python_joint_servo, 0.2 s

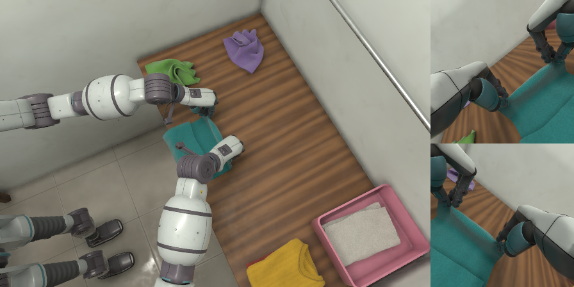R joints 55 26 -59 97 13 -64 50, 747 3 101, 16 3 -99, 97 19 17, 0, tips 22 43 154, 31 63 155, 5 61 154. L joints 33 25 -21 101 20 -63 14, 745 188 101, 17 -3 -99, -97 19 -17, 0, tips 23 -46 154, 31 -64 155, 5 -59 154. Torso joints 535. Base. Camera 562 -269 1148, 14 30 -94, 90 -43 0
right.servo_j([0.953, 0.459, -1.034, 1.692, 0.224, -1.122, 0.878])
right.gripper.move(0.000)
right.move_thumb(0.022, 0.043, 0.154)
right.move_index(0.031, 0.063, 0.155)
right.move_middle(0.005, 0.061, 0.154)
left.servo_j([0.574, 0.429, -0.362, 1.759, 0.342, -1.097, 0.245])
left.gripper.move(0.000)
left.move_thumb(0.023, -0.046, 0.154)
left.move_index(0.031, -0.064, 0.155)
left.move_middle(0.005, -0.059, 0.154)
torso.move(0.535)
base.move(0.000, 0.000, 0.000)

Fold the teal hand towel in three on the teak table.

right.servo_j([0.920, 0.492, -1.042, 1.778, 0.162, -1.134, 0.926])
right.move_thumb(0.025, 0.079, 0.139)
right.move_index(0.028, 0.040, 0.144)
right.move_middle(0.007, 0.050, 0.148)
left.servo_j([0.512, 0.447, -0.342, 1.841, 0.319, -1.075, 0.268])
left.move_thumb(0.026, -0.080, 0.139)
left.move_index(0.028, -0.039, 0.145)
left.move_middle(0.007, -0.049, 0.149)
